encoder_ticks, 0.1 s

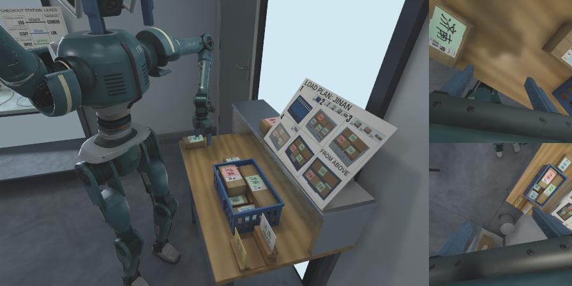R joints 151 33 -109 80 -42 115 -131, 371 -190 722, 0 0 -100, 0 100 0, 110. L joints 61 89 -124 133 37 -50 -48, 170 348 121, 0 1 -100, 92 -38 0, 93. Torso joints 501. Base. Camera 764 -528 775, -43 72 -54, 86 51 0
3766,2424,812,2954,1566,3357,559,110,2745,3059,641,3556,2470,1479,1504,93,501,0,0,2048

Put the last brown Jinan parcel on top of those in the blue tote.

3766,2424,812,2954,1565,3357,559,110,2679,3124,600,3529,2366,1573,1369,97,501,0,0,2048
